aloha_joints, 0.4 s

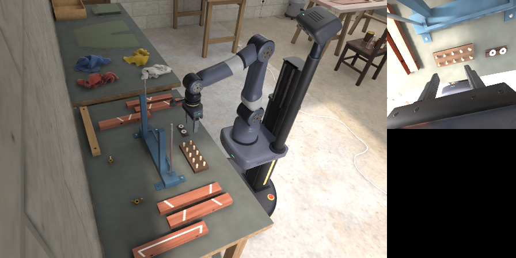R joints -4 11 91 2 79 0, 417 33 994, -3 3 -100, 6 -100 -3, 58. Torso joints 400. Base. Camera 841 846 1789, -35 -66 -67, -91 41 7
[-0.071, 0.200, 1.585, 0.033, 1.388, 0.002, 0.53, 0.400, 0.000, 0.000, 0.000]

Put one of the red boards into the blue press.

[-0.303, 0.411, 1.416, 0.013, 1.306, 0.238, 0.53, 0.400, 0.000, 0.000, 0.000]
